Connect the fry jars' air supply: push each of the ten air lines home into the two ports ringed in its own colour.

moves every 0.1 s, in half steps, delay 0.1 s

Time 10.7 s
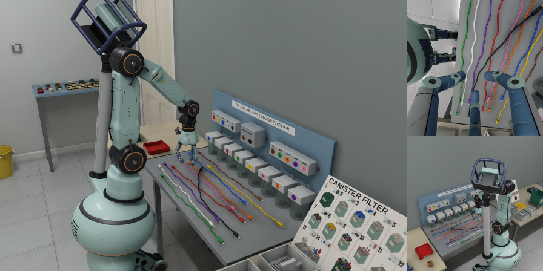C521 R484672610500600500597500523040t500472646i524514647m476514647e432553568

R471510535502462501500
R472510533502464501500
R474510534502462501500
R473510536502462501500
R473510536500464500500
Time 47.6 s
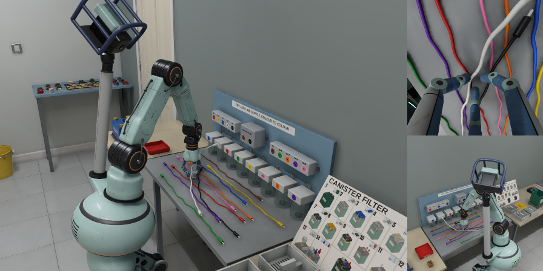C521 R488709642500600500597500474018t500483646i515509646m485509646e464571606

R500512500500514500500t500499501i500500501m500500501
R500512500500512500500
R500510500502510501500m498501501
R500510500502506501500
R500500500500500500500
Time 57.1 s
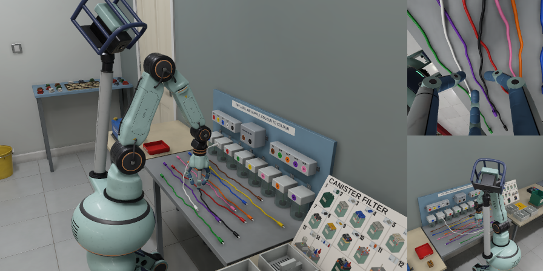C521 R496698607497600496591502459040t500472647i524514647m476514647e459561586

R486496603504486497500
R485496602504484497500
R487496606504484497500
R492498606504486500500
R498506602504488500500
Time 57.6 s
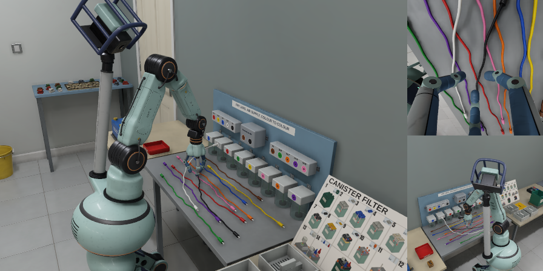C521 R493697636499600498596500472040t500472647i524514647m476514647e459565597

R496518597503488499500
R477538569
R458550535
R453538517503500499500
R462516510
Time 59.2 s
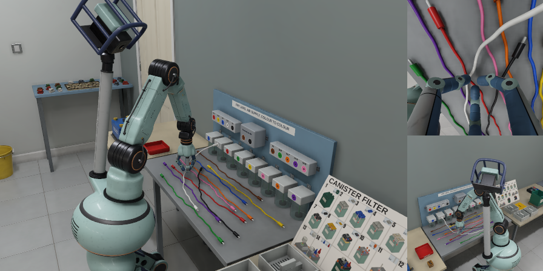C521 R480707653500600500591500459002t500488641i507504639m494503640e460571610

R491504500500524500500
R490504502500526500500
R488504501500526500500
R488506501500526500500
R491506500500526500500
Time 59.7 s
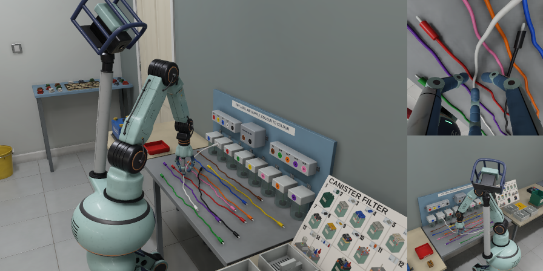C521 R477708653500600500579500438029t500477646i519511647m480512647e459572611

R493508501500526500500
R496510500500526500500
R498510499500524500500
R500512500500522500500
R500512500500516500500
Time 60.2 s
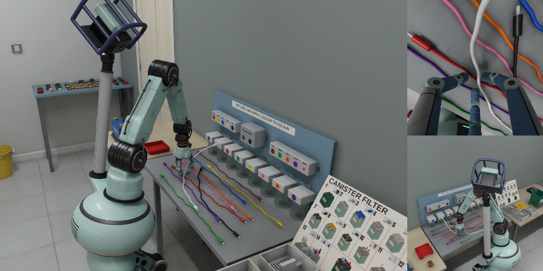C521 R476711653500600500562500421029t500477646i519511647m480512647e460573613

R500510500500508500500
R500510500
R500500500
hold
Rt500499501
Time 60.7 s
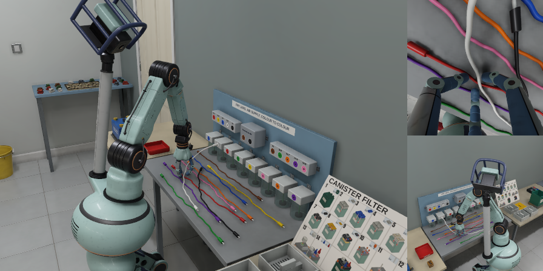C521 R476712653500600500557500418029t500477646i519511647m480512647e460573613

hold
hold
hold
Rt500505500i495497500m505497500
R500500500499500497500
Rt500505500i495497500m505497500
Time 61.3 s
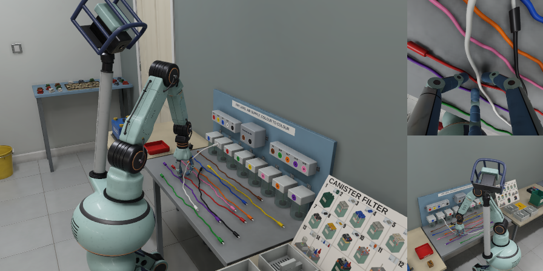C521 R476712653500600500557500418025t500479647i518510647m482510647e460573613

R501502498t500506500i495497500m505497500
Ri495497500m505497500
Rt500506500i495497500m505497500
Rt500506499i494497499m506497499
Rt500501499i493497499m507496499
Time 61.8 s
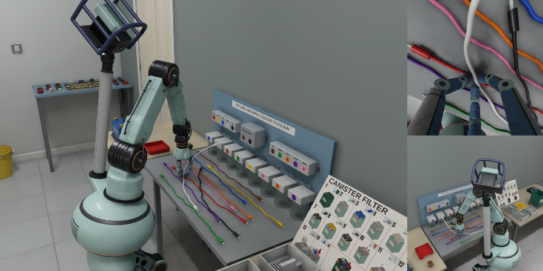C521 R476712653501600500557500418013t500485648i512506648m487507648e460573613

Ri493498499m508496498
Ri493498499m504498498
Rt500510495i486495492m514492491
Rt500527484i468485473m533482472
Rt500539470i457479449m545475448
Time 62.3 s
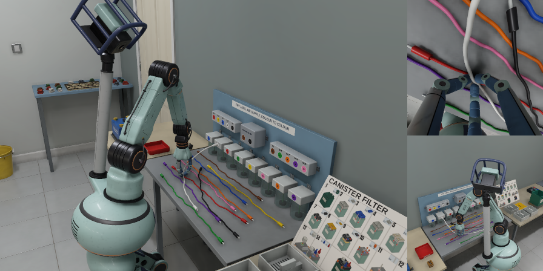C521 R476712653501600500557499418007t500487646i509502647m489505648e460573613

Rt500539467i455477443m546474441
hold
Rt500536469i455476445
hold
R499498502
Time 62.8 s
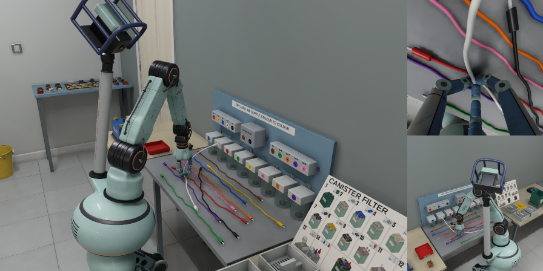C521 R476712653501600500557499418003t500490644i509503646m493506647e460573613

R496484507500492500500
R493470514500484500500
R485478530502478501500
R477492546502474501500m543474443
R475498555500474500500
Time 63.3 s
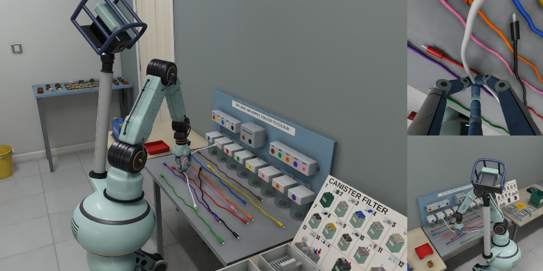C521 R473707658501600500567500426003t500490644i509503646m493506647e457572614

R473500554500474500500
R474500552500474500500m542474443
R475502550500474500500
R479508541502478501500m540475446
R486516529502484501500m538476447
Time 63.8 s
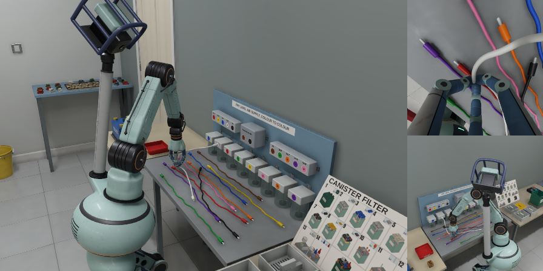C521 R466708672501600500583499444000t500490644i509502646m498504645e454576621

R493512514502490501500
hold
hold
hold
hold
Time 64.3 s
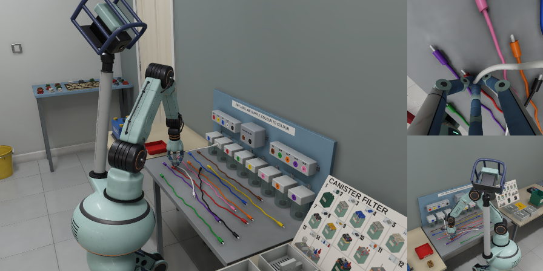C521 R465710675500600501586500450000t500490644i509502646m498504645e454577623

hold
R500500500498500499500t500533474i458479453m535478455
Rt500515489i475489479m517488481
R500500500500500500500t500491500i503505498m489504499
Rt500482502i515512501m478510502
Rt500480503i516514502m476512503
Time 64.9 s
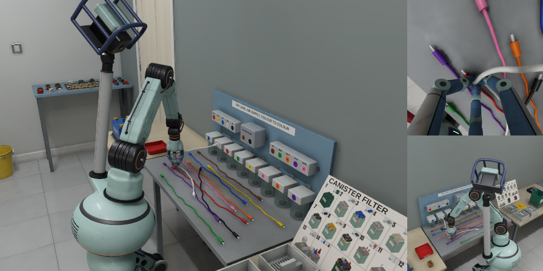C521 R465710675501600500586500450006t500486644i511503644m494505643e454578623

Rt500488502i513510502m483509503
Rt500497501i505503501m494503501
Rt500501500m500500501
Ri499499500
Rt500501500i499499500m501499500
hold
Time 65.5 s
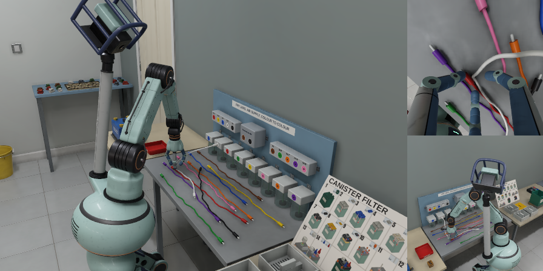C521 R465710675501600500586500450040t500472647i524514647m475514647e454577623

hold
R500496500
R500486500
R500480500
R500478500
R500480500
